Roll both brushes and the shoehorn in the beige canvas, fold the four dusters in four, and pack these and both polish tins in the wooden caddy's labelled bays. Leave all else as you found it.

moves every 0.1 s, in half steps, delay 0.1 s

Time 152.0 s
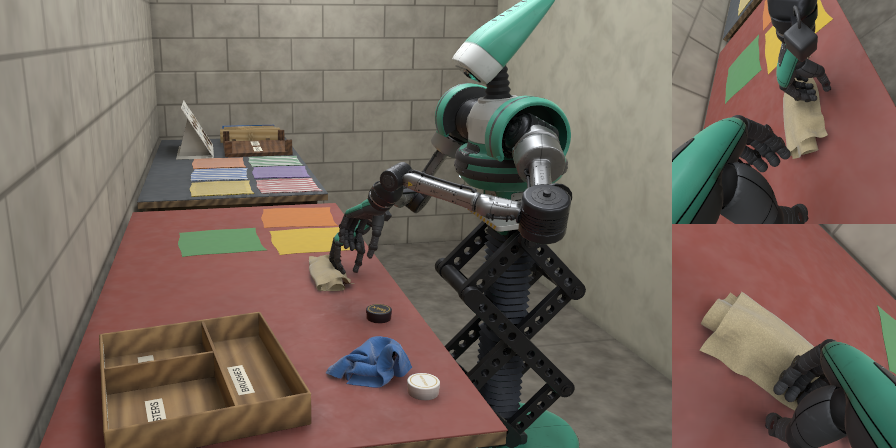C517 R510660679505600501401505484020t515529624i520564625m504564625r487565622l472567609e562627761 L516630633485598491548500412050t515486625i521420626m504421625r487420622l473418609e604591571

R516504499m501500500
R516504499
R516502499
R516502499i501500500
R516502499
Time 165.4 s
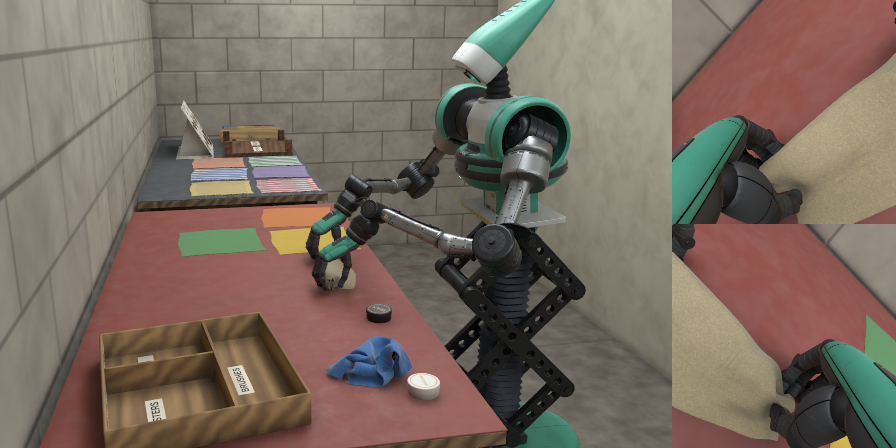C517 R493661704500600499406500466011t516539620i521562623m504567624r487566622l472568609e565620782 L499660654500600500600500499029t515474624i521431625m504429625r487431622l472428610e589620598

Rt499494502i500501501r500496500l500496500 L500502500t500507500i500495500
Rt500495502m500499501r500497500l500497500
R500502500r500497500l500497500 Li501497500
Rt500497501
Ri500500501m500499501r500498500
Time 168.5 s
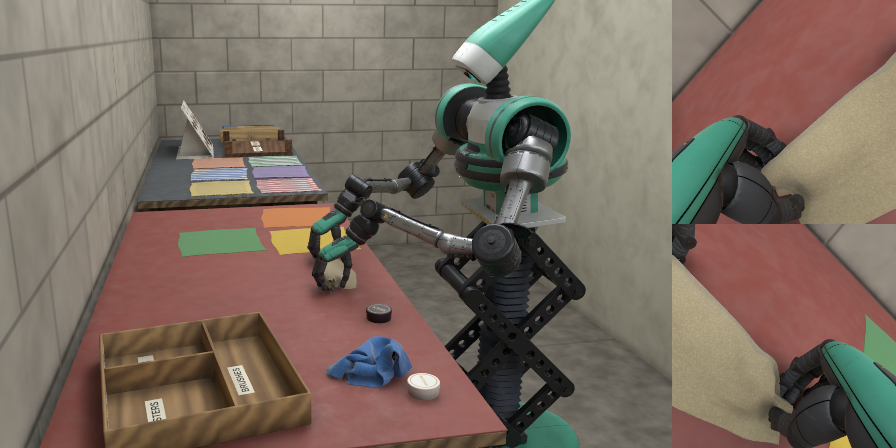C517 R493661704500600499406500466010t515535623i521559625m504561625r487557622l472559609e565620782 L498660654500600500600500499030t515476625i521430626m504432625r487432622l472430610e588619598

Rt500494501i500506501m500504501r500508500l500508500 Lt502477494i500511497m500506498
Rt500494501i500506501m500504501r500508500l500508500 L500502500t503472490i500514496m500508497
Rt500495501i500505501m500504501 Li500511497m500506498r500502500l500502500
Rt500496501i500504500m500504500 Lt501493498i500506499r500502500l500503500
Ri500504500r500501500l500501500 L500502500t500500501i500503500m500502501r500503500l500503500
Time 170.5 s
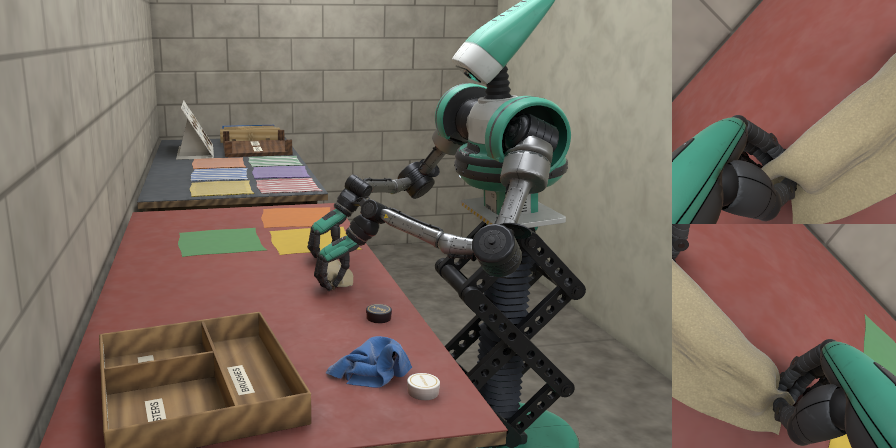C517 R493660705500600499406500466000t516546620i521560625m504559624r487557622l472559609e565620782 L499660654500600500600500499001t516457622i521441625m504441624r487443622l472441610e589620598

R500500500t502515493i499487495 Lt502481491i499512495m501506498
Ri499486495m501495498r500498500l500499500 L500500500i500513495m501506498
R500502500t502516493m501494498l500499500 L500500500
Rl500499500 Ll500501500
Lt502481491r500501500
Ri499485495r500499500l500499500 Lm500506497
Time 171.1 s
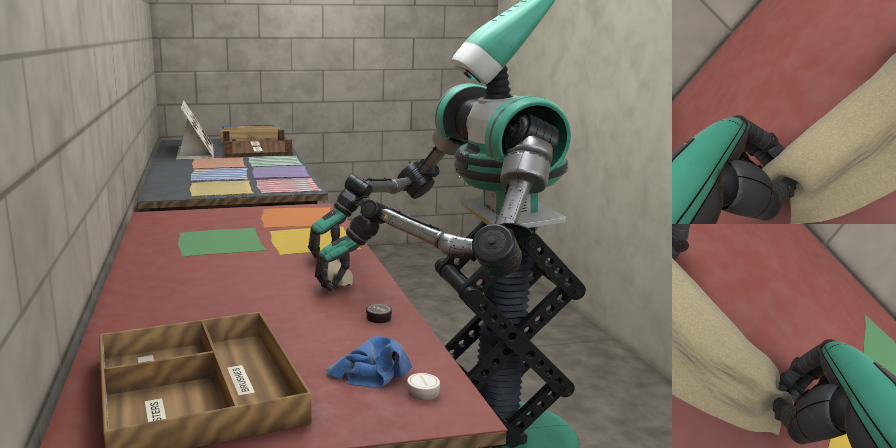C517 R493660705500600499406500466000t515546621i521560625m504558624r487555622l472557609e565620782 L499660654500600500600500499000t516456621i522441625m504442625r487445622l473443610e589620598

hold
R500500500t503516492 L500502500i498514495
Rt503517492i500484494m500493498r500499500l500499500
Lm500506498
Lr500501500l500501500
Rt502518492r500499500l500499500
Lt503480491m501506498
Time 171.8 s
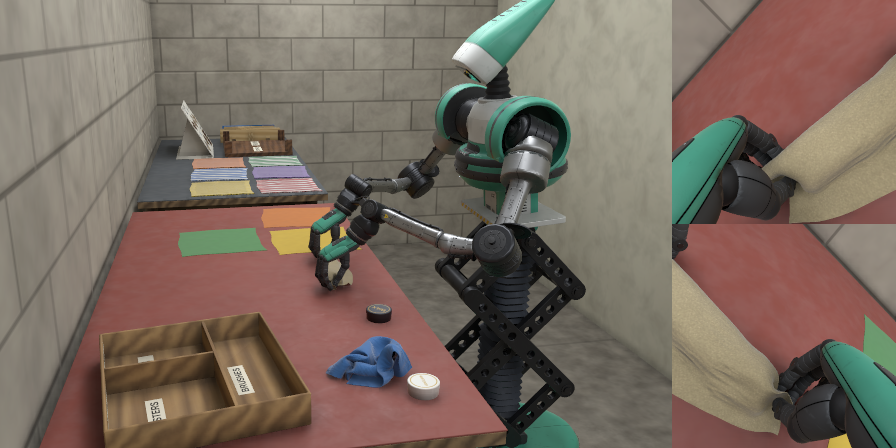C517 R493660705500600499406500466000t516546621i522560626m504557625r487553622l472555609e565620782 L499660654500600500600500499000t515456622i520441625m504443625r487446622l473444610e589620598

R500500498 L500500500i500515495
R500496498500500502500i498483494m501493497 L498496500m501507497
R498490500t502518491 L498490500500500502500m500507497r500501500l500501500
R498482500501502504500 L498484500499500504500
R496478499501502504500r500499500l501499500 L498480500499500506500t502479490i499515494m500507497
R496476499499500504500m500493497 L498476500501500506500
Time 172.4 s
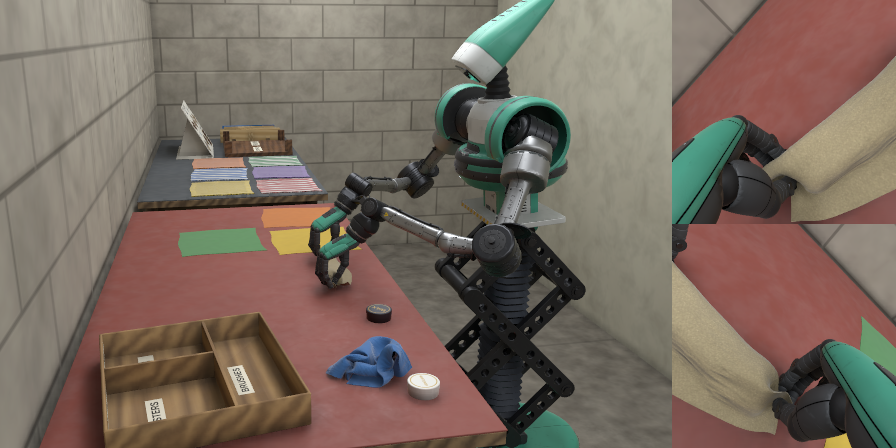C517 R493657704498600500406498467000t516546621i520560626m505557625r487553622l472555609e565620782 L498658654499600499600501499000t516456622i522441625m504444624r487447622l473445610e589619598

R496476501499500506500t503519491 L498476498501500504500i498516494
R494476499499500506500 L496476497499500504500r500501500l500501500
R494478499501500506500i500483493 L496476499498500508500
R492478498500500510500 L494478499498500510500
R492480498497500514500i499482493 L494480499497500514500
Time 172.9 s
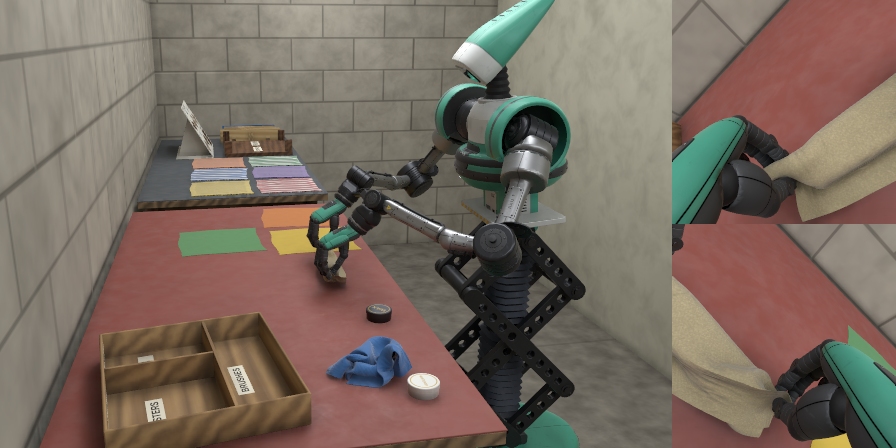C517 R491651704492600499406493467000t516546622i521560626m504557625r487552622l473554609e564619783 L497651653492600499600508499000t516456622i521441626m504445624r487448622l473446610e589618596

R492482498497500516500m500492497 L494480499496500518500
R492484500496500518500 L494484499496502520500
R490484498496500520500l500499500 L492484498496502520500
R490486498498500520500t502520490r500499500 L492486498498500520500
R488488500498500520500 L490488500498500520500
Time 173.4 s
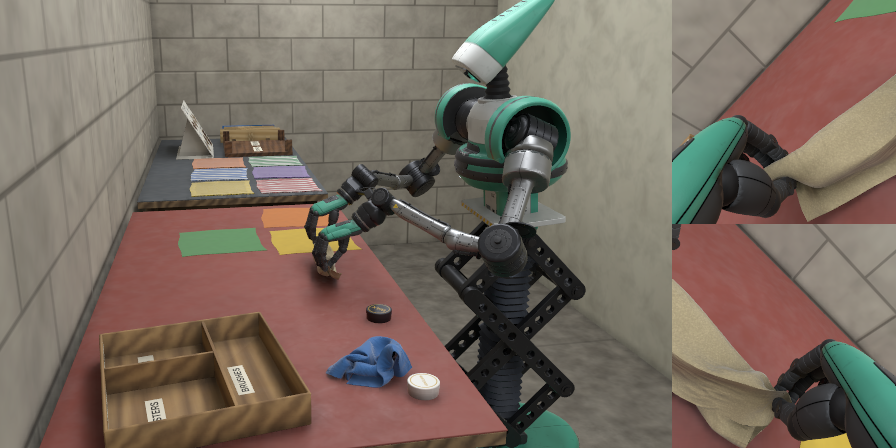C517 R487646704476597496408476467000t516546622i521560626m503556625r487552622l473554609e567620785 L494646653476597496597524498000t516455622i521441626m504445624r487448622l473446610e592619595

R486488499496500520500 L490490500496500520500
R486490497496500520500 L490492498496500518500
R486492497496500520500 L488492498496500520500
R488494498496500520500 L488494498496500520500
R486496499496500520500 L488496498498500520500
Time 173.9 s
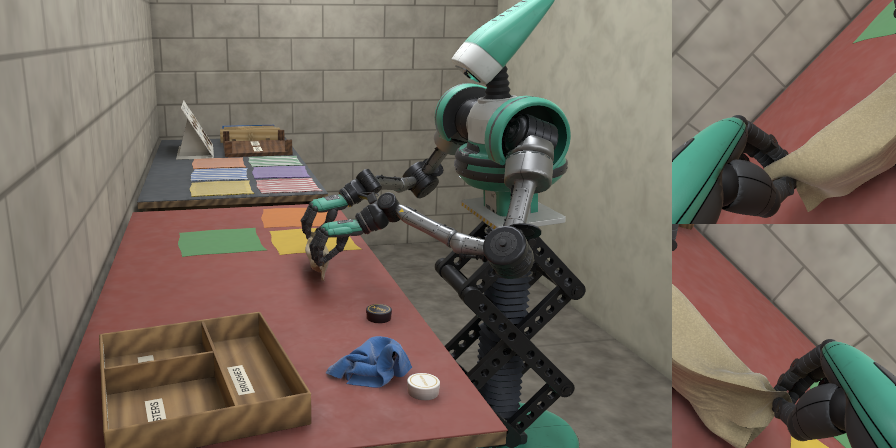C517 R483644703459591493415459468000t516546622i521560626m503556625r487551622l473553609e571621785 L490644652458591493591541497000t516455622i521441626m504444624r487448622l473446610e595620596

R486498499498500520500 L488496498498500520500e510504500
R486498497498500520500 L488498498496500520500
R484498497496500520500e511508494 L486500497496500520500
R484500499496502520500e512508492 L486500497496500520500
R484500499496502520500 L486498497496500518500
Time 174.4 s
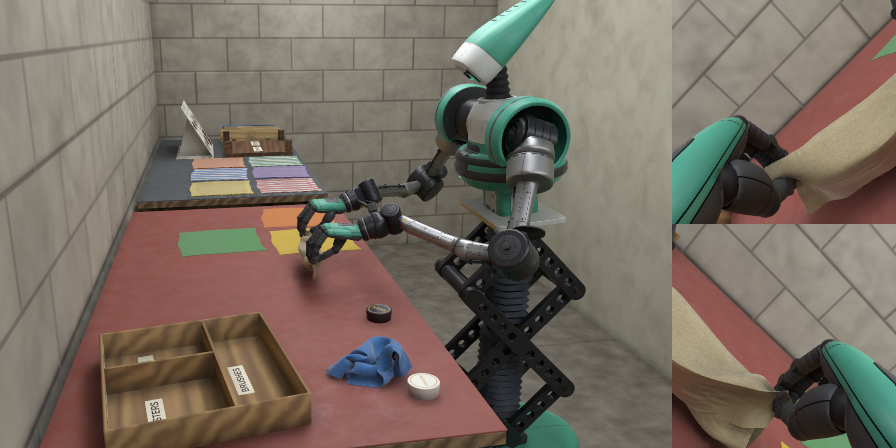C517 R478643702443582491424443470000t516546622i521560626m503556625r487551622l473553609e574624784 L486643651442581491582557496000t516455622i520441626m504444624r487448622l473446610e598622597

R488500498497500516500 L488500498499500516500
R492500498498500512500 L492500498500500512500
R494500499500500508500 L496500499499500506500
hold
hold
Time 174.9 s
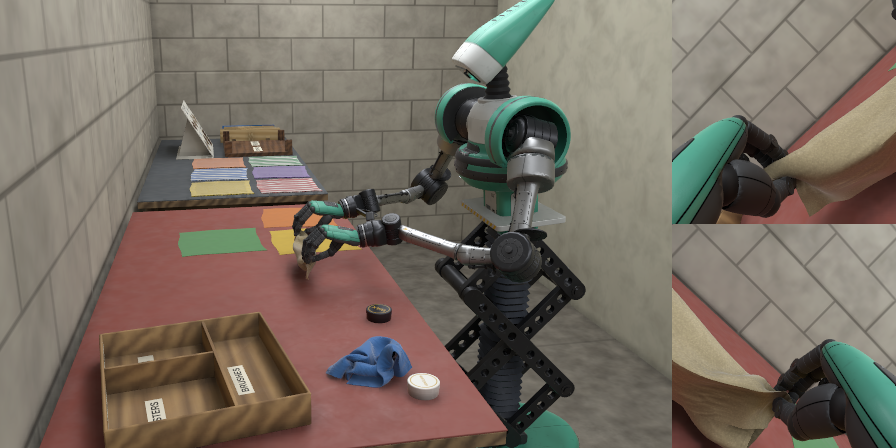C517 R475643702434574490431434471000t516546622i521560626m503556625r487551622l473553609e576626782 L483643651434575489575566495000t516455622i520441626m504444624r487448622l473446610e600624599

R502498500
hold
hold
hold
hold
R500502500 L500502500
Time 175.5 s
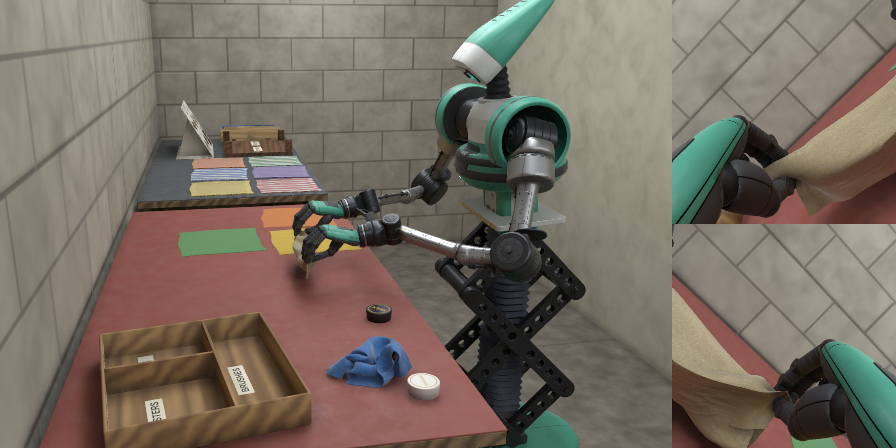C517 R475643702434574490431434471000t516546622i521560626m503556625r487551622l473553609e576626782 L483643651434575489575565495000t516455622i520441626m504444624r487448622l473446610e600624599

R502504500 L502504500500500502500
R502506500498500500500 L504506501
R504508501 L504508501
R504510501 L502510500
R504510503 L504510501
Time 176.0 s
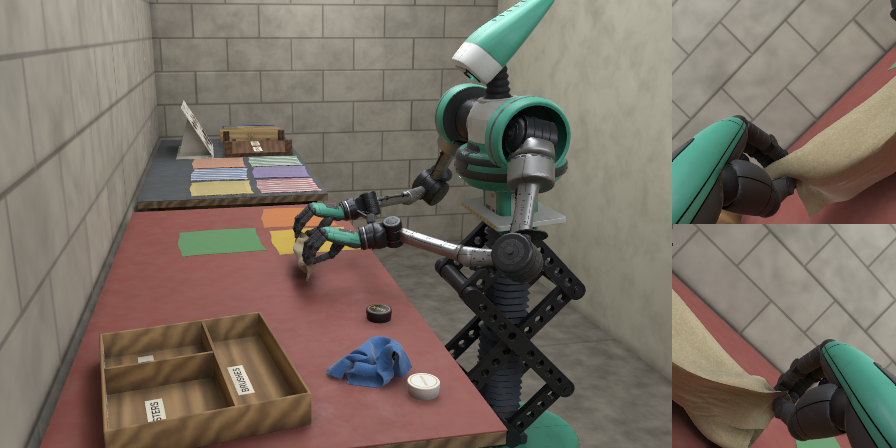C517 R476645702434574489431434471000t516546622i521560626m503556625r487551622l473553609e578626781 L484645651434574489575566495000t516455622i520441626m504444624r487448622l473446610e601624599

R504510503 L504510501
R504510501 L506510501
R504510501 L506510501
R506510501 L506510501
R506508501 L506508501
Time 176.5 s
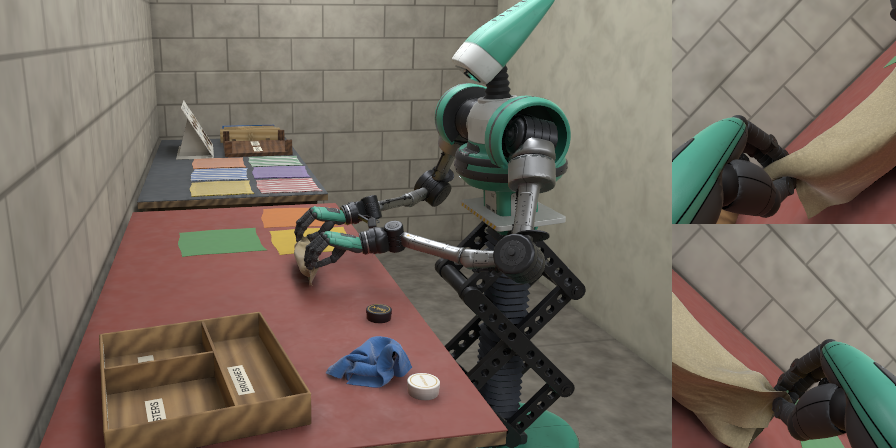C517 R477648702434574489430434471000t516546622i521560626m503556625r487551622l473553609e580627781 L485648651434574489575566495000t516455622i520441626m504444624r487448622l473446610e602625600

R506508501498500498500 L506508501
R508508502 L506508501
R508508502 L508508502500500498500
R508506502 L508508502
R508506502500500498500 L508508502
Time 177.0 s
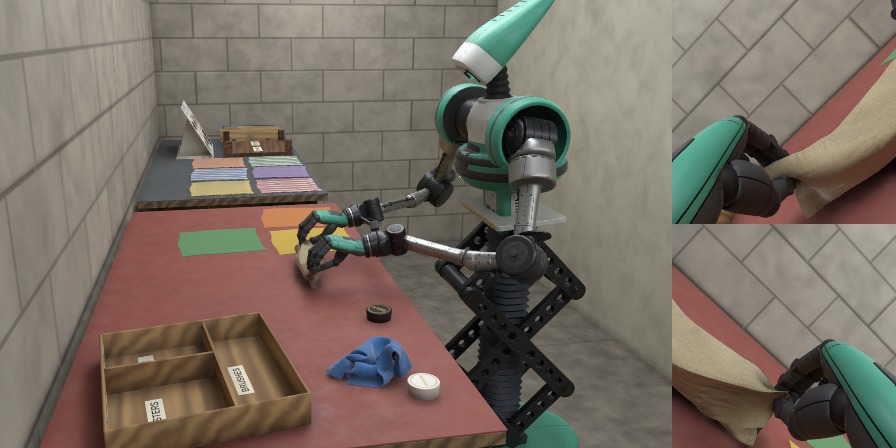C517 R479650703435575489430435472000t516546622i521560626m503556625r487551622l473553609e582627781 L487650652434575489575565495000t516455622i520441626m504444624r487448622l473446610e604626600

R508506502 L508506502500500498500
R508508502 L508506502
R508508502500500498500 L508506502
R508506502 L510506502500500498500
R510506502 L510506502
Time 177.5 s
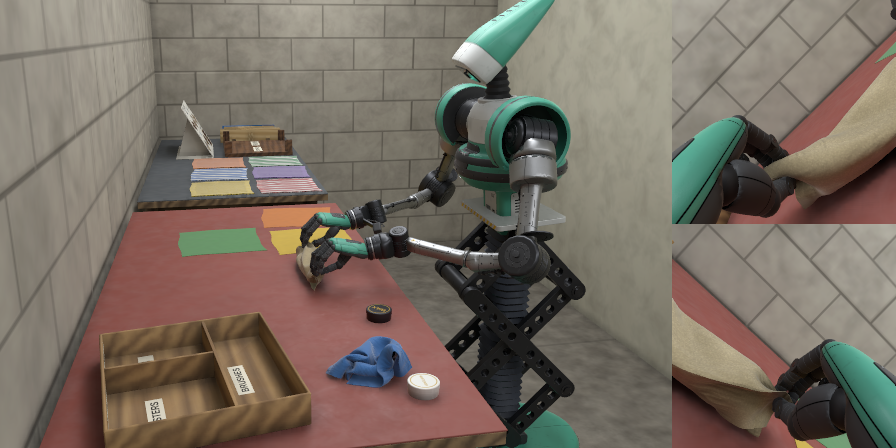C517 R481652703436576489429436471000t516546622i521560626m503556625r487551622l473553609e583627782 L489652652436576490576564495000t516455622i520441626m504444624r487448622l473446610e605626600

R510506502500500498500 L508506500
R508506502 L508506502500500498500
R508506502501500496500 L508506502501500496500
R508506502501500494500 L510506502501500494500
R508504500501500494500 L510506502501500494500
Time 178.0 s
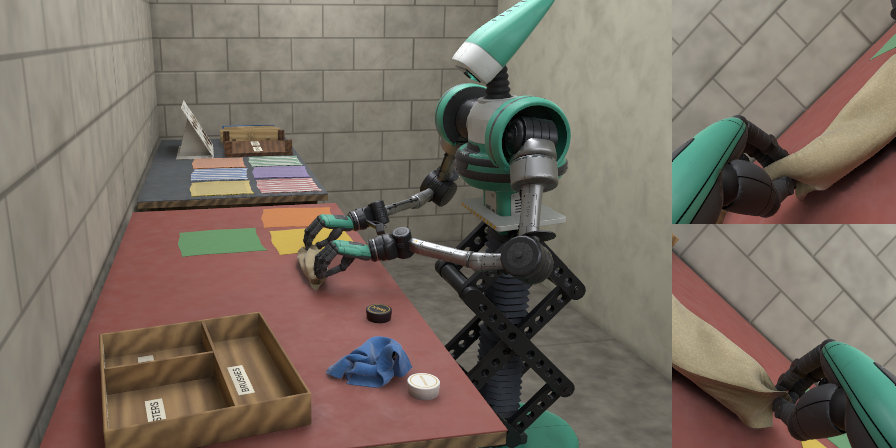C517 R484654703438578490427438471000t516546622i521560626m503556625r487551622l473553609e584627783 L492654652438578490578562496000t516455622i520441626m504444624r487448622l473446610e606626600

R508504500501500494500 L510506502499500494500
R510504502502500492500 L508504502500500492500e494494491
R510504502502498492500 L508502502502500492500
R508506502502498492500 L508504500502500492500
R508504502502500492500 L508506500502500492500
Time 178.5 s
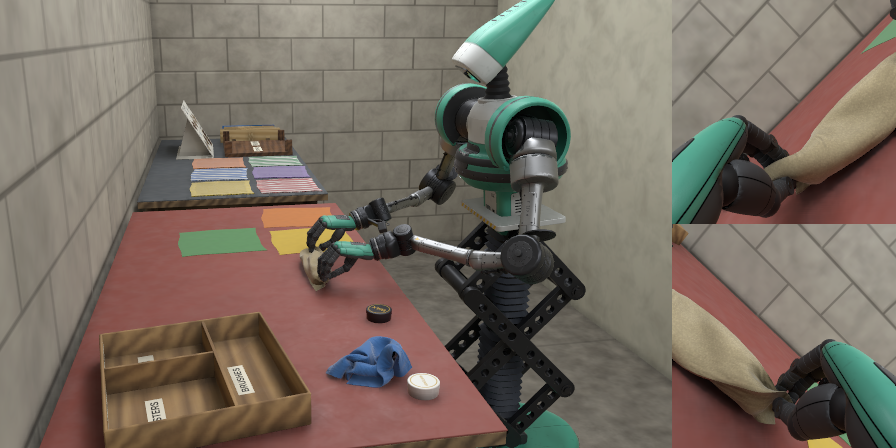C517 R486656704444582490423444470000t516546622i521560626m503556625r487551622l473553609e583626785 L495656653443582491582557496000t516455622i520441626m504444624r487448622l473446610e606625598

R508504500502500490500 L508504502502500490500
R508504500502500490500 L508504502502500490500
R508504502502500490500 L508504502502500490500
R508504502503500486500 L508504502502500488500
R508504502501500484500 L508504502503500484500
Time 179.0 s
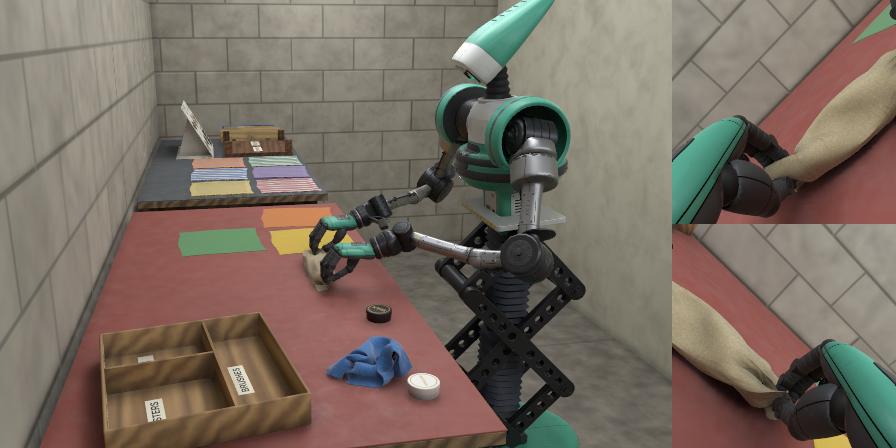C517 R489657704452588492418453469000t516546622i521560626m503556625r487551622l473553609e581624786 L497657653451587492587548497000t516455622i520441626m504444624r487448622l473446610e605624597

R506504499501500484500 L506504501504500482500
R504504499504500482500 L504502501502500482500
R504502501504500482500e475490503 L502502500501500484500
R504502501503500484500 L502504502503500484500
R502502500502500488500 L502504500502500488500
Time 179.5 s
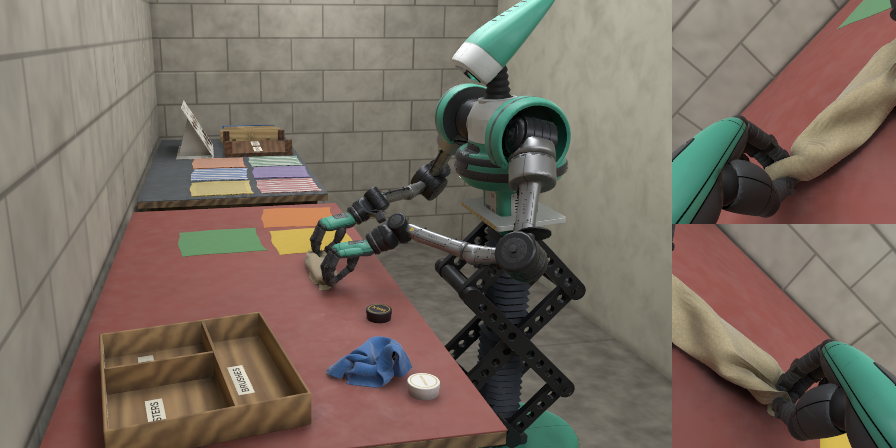C517 R491658704466594494411466468000t516546622i521560626m503556625r487551622l473553609e576622787 L499659654466594494594534498000t516455622i520441626m504444624r487448622l473446610e601623596

R502502500502500492500 L502500500502500492500
hold
hold
L500502500
hold
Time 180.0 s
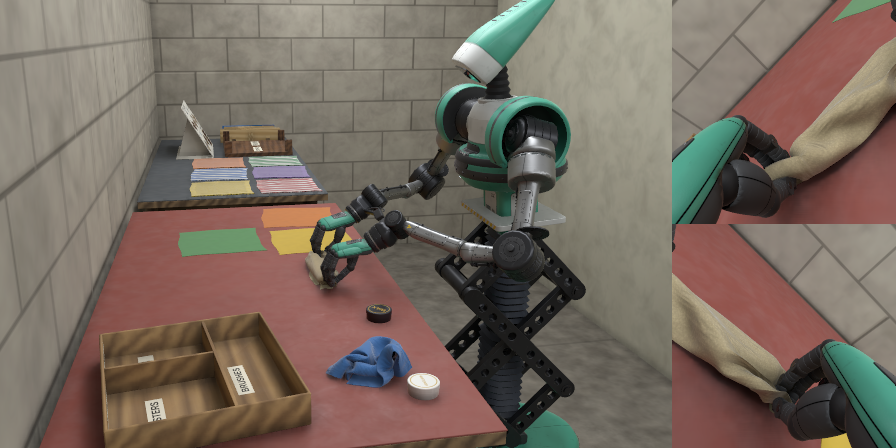C517 R491658704469595495410469468000t516546622i521560626m503556625r487551622l473553609e575622786 L499659654469595495595531498000t516455622i520441626m504444624r487448622l473446610e600622596

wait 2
R500500500500500498500t502515493i500485494m501496497r500503500l499502500 L502500500500500498500t502484492i500514494m500504498r500498500l499498500
Rt500498499i500497498m501505499r500509500l498510501 Lt500500499i500502498m500495500r500491500l500493500
R500498500501500496500t499481502i500509499m500514500r500520501l500516501 L500498498501500496500t499518502i500491500m500486501r500482500l500484500
R502496502501500494500t499476503i499512500m500515501r500515500l500517500 L502498498499500494500t499523502i500487500m500484501r501486500l501483500
R502494502501500494500t499477503i500514501m500512501r500510499 L502496498499500494500t499522502i500486501r501490500
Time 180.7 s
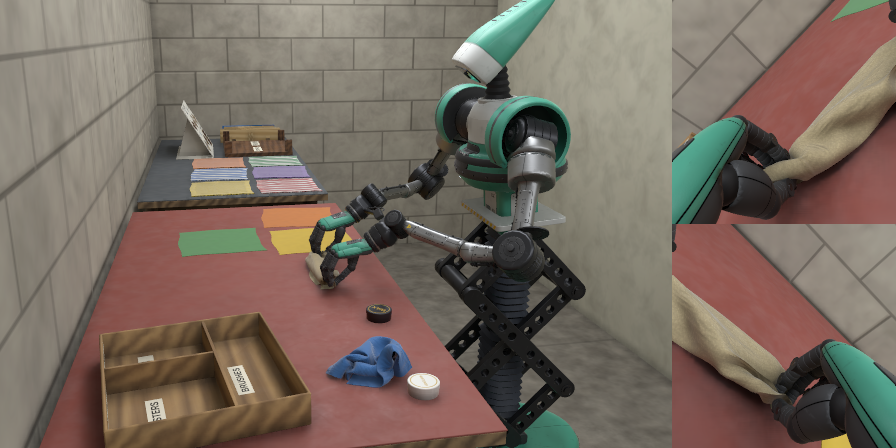C517 R491658704472596495410472468013t515537622i521563625m504565625r487565622l472565610e574622786 L499658654471596496596529498013t515464623i521437625m504436625r487436622l472435610e600622596

R502494502501500494500t500489501i500506500m500505500r500505499l501507499 L502494498501500494500t500511501i500494500r500494500l500493499
R504496503501500494500t500497500 L502494498501500494500
R504496503501500494500 L502496498501500494500t501500500
R504496501 L504496499501500494500t500499500
R502494500501500496500 L502496498501498494500
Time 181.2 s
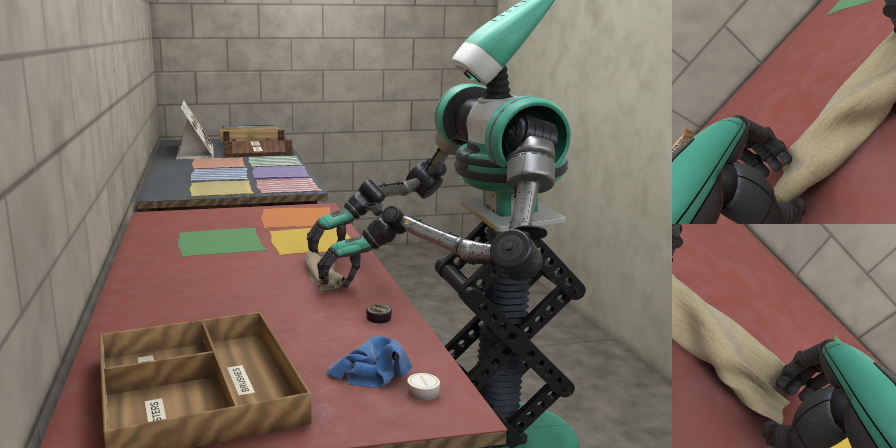C517 R492657705477597496408477468036t515521624i521572625m504573625r487572621l473575609e572621787 L500658653477597496597523498037t515479624i521428625m504427625r487427622l472425609e598621595

R502496500 L502496498501498494500
R500496502501500496500t500497500i500503500m500503500r500503500l500503500 L502496498501500496500t500503500i500497500m500497500r500497500l500497500
R501494506t500493500i500507500m500507500r500507500l500507500 L501492494t500507500i500493500m500493500r500493500l500494500
R498488510501500496500r500507500 L500486490500500498500
R497480516501498494500 L503480484501500494500l500496500
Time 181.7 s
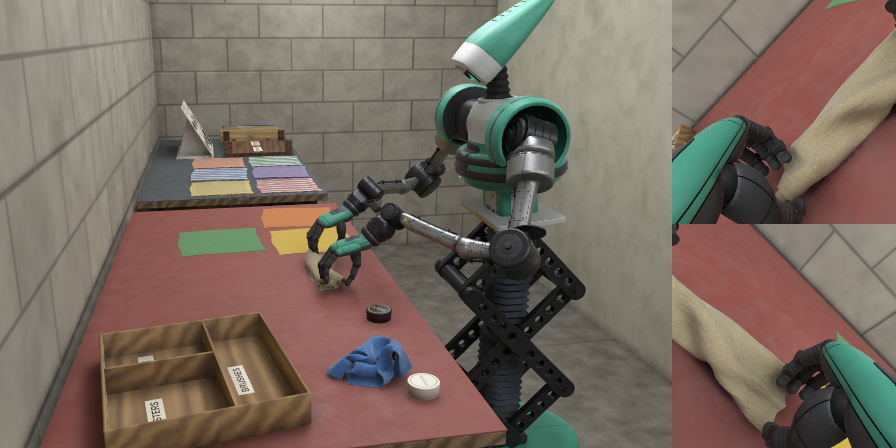C517 R493656706480598497408480467045t515517624i521577625m504577625r487577621l473580609e571620787 L501656652480598497598520499045t515483624i521423625m504423625r487423622l472421609e598620594

R496472522500500492500 L504474480502500492500
R499470526502500492500 L505470476502500492500
R501470527501498494500 L509468477501502494500
R501474525501490494500 L510472480499510494500
R503476523503482495500 L512476482499518494500e501466465
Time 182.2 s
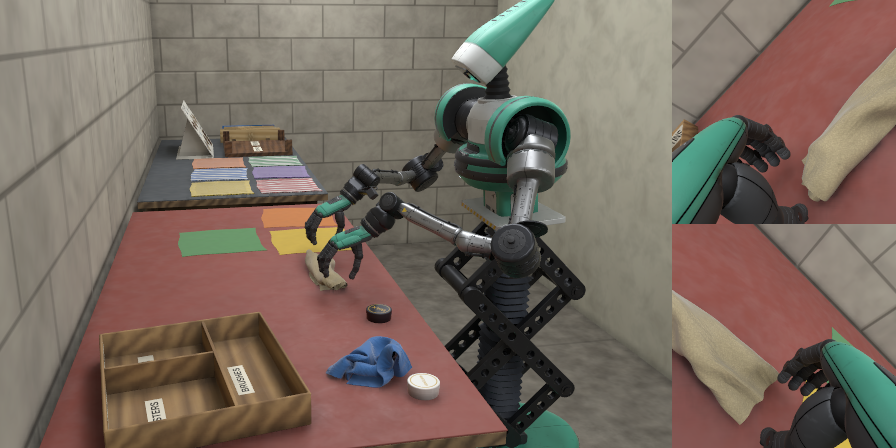C517 R492649713486599497407486466050t515515624i521579625m504580625r487580621l473582609e569614793 L503649647486599498599514497050t515486624i521421625m504421625r487420622l472418609e597615589

R505478524503476495500 L511478484499524494500
R505480526503474495500 L513478484499526494500
R507478528503474495500 L513476484499526494500
R509474528501474494500 L516476483499526494500
R509476528501474494500e499448535 L516474483499526494500
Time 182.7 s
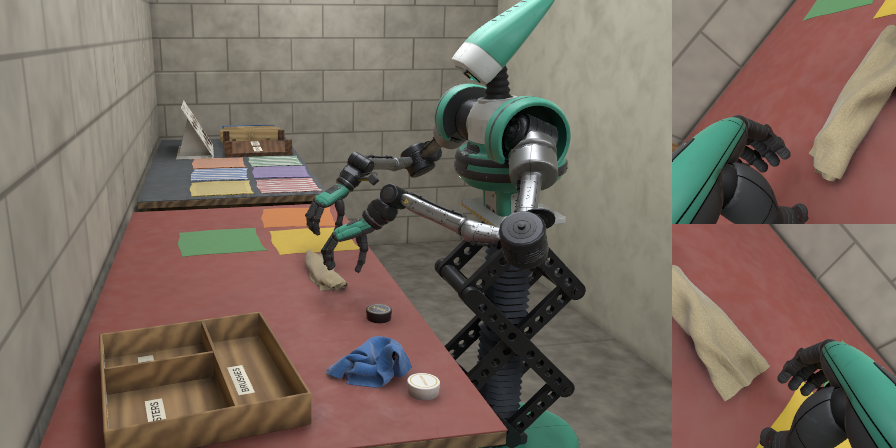C517 R494643720492600498417492445050t515515624i521579625m504580625r487580621l473582609e569603803 L507643642492600499596508474050t515486624i521421625m504421625r487420622l472418609e599605580

R509476528503474495500 L516474483499526494500
R509476528503474495500 L516476483499526494500
R509476528503474495500 L516476483500524492500
R507476528501476494500 L516476483500524492500
R505478526501478494500 L515478485499522494500
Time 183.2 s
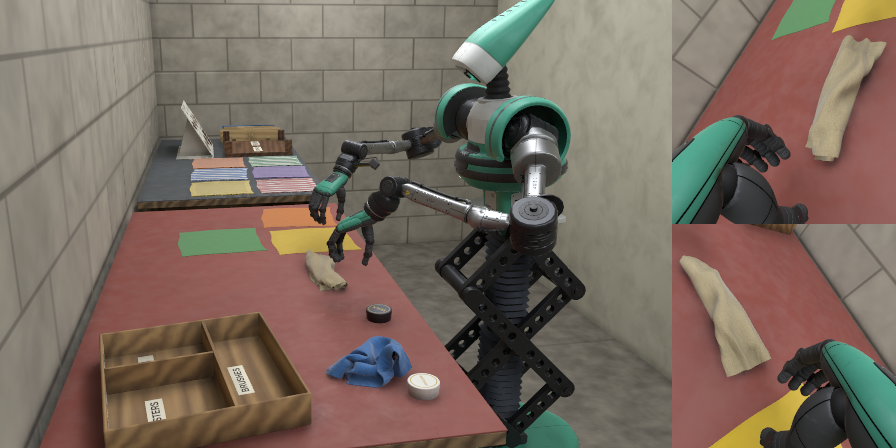C517 R497636727497600499433497426050t515515624i521579625m504580625r487580621l473582609e569591810 L511636637498600500588502452050t515486624i521421625m504421625r487420622l472418609e601596574

R507482518501482496500 L513484488501516496500
R505488513503488496500 L508488491500512498500
hold
R500498502500498500500 L500498500500502498500
hold
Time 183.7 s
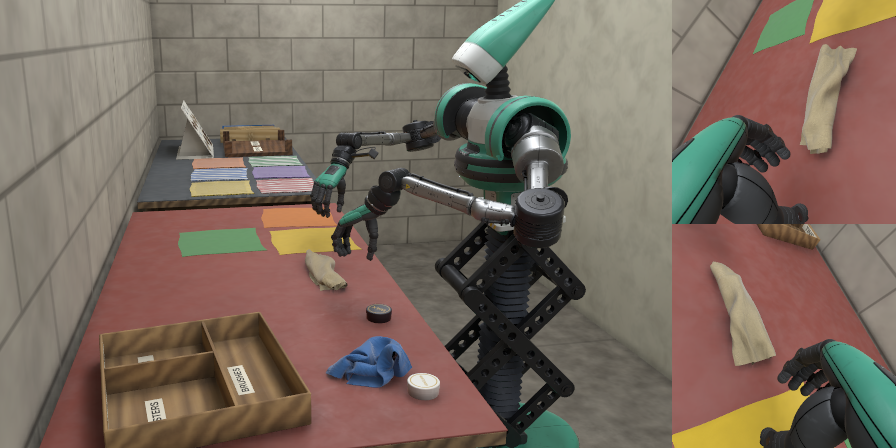C517 R498633731500600500442500419050t515515624i521579625m504580625r487580621l473582609e569589811 L514633635500600500581500442050t515486624i521421625m504421625r487420622l472418609e602594573

L500500500
hold
B500504500
B500510500
B500517500
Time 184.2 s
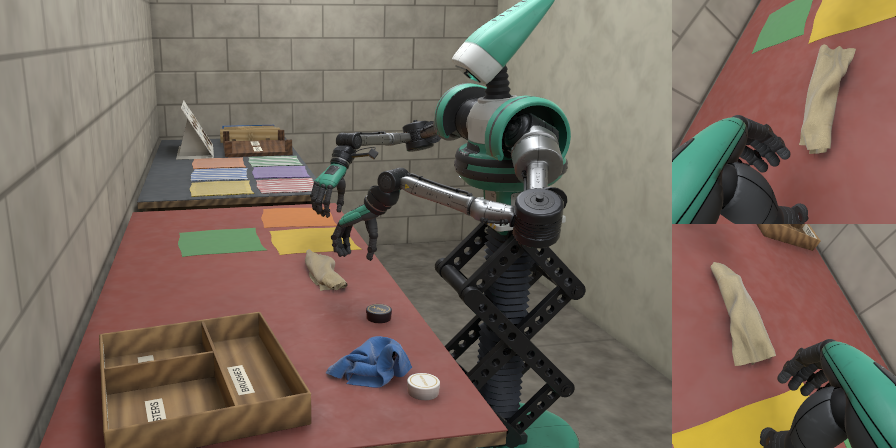C517 R498633731500600499442500419050t515515624i521579625m504580625r487580621l473582609e570588809 L514633635501600500581499442050t515486624i521421625m504421625r487420622l472418609e602594571

B500524500
B500531500
B500537500
B500543500
B500548500
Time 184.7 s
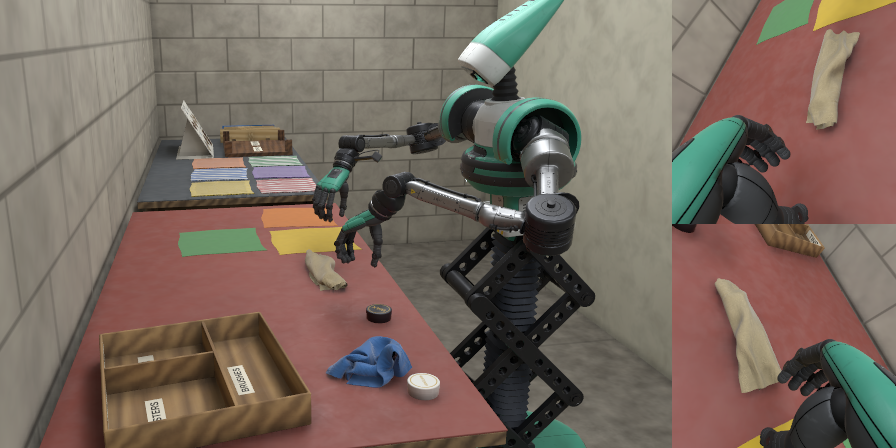C517 R500633714500600500442500419050t515515624i521579625m504580625r487580621l473582609e573588792 L516633618501600500581499442050t515486624i521421625m504421625r487420622l472418609e605594553

B500552500
B499555500
B499557500
B500559499
B500561499
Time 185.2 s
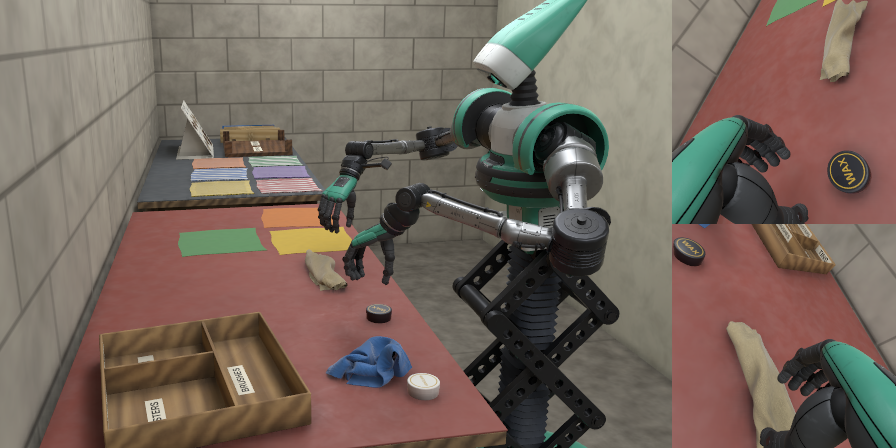C517 R505633685500600500442500419050t515515624i521579625m504580625r487580621l473582609e578588762 L521633589501600500581500442050t515486624i521421625m504421625r487420622l472418609e610594523

B500561500
B500560500
B500558500
B500556500
B500553500
